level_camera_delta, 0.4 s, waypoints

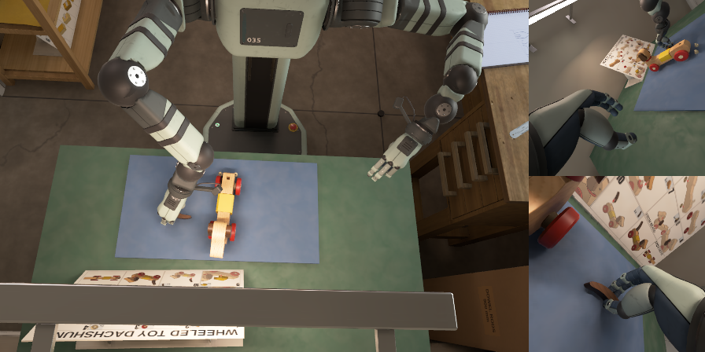R -189 1044 239, -15 98 9, -49 0 -87, 10, tips 13 28 104, 20 50 105, 6 52 105, -8 34 53. L 344 881 324, -24 94 -24, 61 33 72, 42, tips 13 -12 105, 20 -67 105, 6 -66 105, -8 -34 56. Base. Camera 1065, 6 95 32, 100 -6 0

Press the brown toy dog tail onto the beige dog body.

R521470514494493481490t502516494i498491497m500492497r500500497 L500500500500500500499t500500500i500500500m500500500r500500500 B500500500
